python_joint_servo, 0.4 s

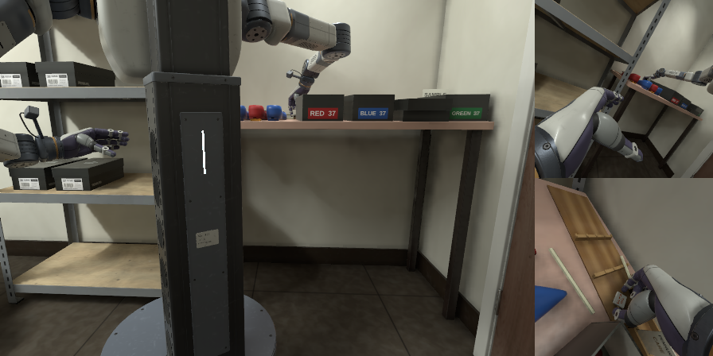R joints 64 84 -72 66 105 -47 -24, 518 -671 845, 0 0 -100, 100 -3 0, 21, tips 15 22 124, 15 72 125, 7 44 74, -10 40 66, -21 39 59. L joints -37 37 -4 115 131 -57 -46, 237 122 764, -30 -93 -23, -87 36 -34, 96, tips 15 12 123, 21 -106 124, 4 -106 125, -13 -107 122, -28 -104 102. Torso joints 602. Base. Camera -727 171 854, 85 -47 -21, -49 -87 0
right.servo_j([1.117, 1.475, -1.257, 1.153, 1.837, -0.817, -0.412])
right.gripper.move(0.021)
right.move_thumb(0.015, 0.022, 0.124)
right.move_index(0.015, 0.072, 0.125)
right.move_middle(0.007, 0.044, 0.074)
right.move_ring(-0.010, 0.040, 0.066)
right.move_little(-0.021, 0.039, 0.059)
left.servo_j([-0.644, 0.653, -0.067, 2.014, 2.282, -0.990, -0.799])
left.gripper.move(0.096)
left.move_thumb(0.015, 0.012, 0.123)
left.move_index(0.021, -0.106, 0.124)
left.move_middle(0.004, -0.106, 0.125)
left.move_ring(-0.013, -0.107, 0.122)
left.move_little(-0.028, -0.104, 0.102)
torso.move(0.602)
base.move(0.000, 0.000, 0.000)

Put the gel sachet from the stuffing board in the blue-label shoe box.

right.servo_j([1.118, 1.472, -1.257, 1.151, 1.835, -0.817, -0.411])
right.gripper.move(0.013)
right.move_thumb(0.015, 0.028, 0.124)
right.move_index(0.015, 0.068, 0.125)
right.move_little(-0.021, 0.039, 0.060)
